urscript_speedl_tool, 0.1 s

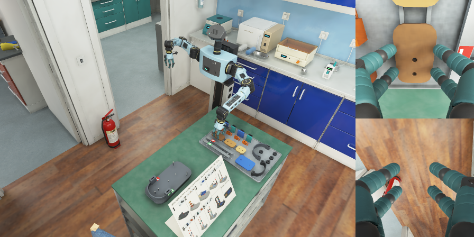R -87 1139 2035, 0 100 0, 50 0 -86, 37, tips 19 -26 131, 19 27 131, -19 27 131, -19 -27 131. L 306 1278 1236, 0 100 0, -70 0 -72, 47, tips 19 31 131, 19 -31 131, -19 -32 131, -19 31 131. Base. Camera 1314, 0 67 74, 100 1 0

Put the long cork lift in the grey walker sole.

speedl(in_tool([0.000, 0.000, 0.000, 0.00, 0.00, 0.00]), a=5) # right
rq_move(170) # right
set_thumb([0.000, 0.000, 0.000]) # right
set_index([0.000, 0.000, 0.000]) # right
set_middle([0.000, 0.000, 0.000]) # right
set_ring([0.000, 0.000, 0.000]) # right
speedl(in_tool([0.007, -0.007, 0.004, 0.00, 0.00, 0.00]), a=5) # left
rq_move(148) # left
set_thumb([0.000, 0.000, 0.000]) # left
set_index([0.000, 0.000, 0.000]) # left
set_middle([0.000, 0.000, 0.000]) # left
set_ring([0.000, 0.000, 0.000]) # left
set_base([0.000, 0.000, 0.00])
